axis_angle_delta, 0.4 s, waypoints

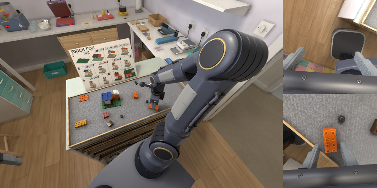R 265 -362 66, 0 0 -100, 53 -85 0, 45. L 327 290 235, 0 0 -100, 0 -100 0, 110. Base. Head -40 52. Camera 27 -49 660, 47 -40 -79, -65 -76 0

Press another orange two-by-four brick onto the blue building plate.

right position: 0.3 0.0 -3.4; rotation: -0.83 -0.19 -0.52 0.1
left position: 0.0 0.0 0.0
base: 0.0 0.0 0.0
head: 0.1 0.0
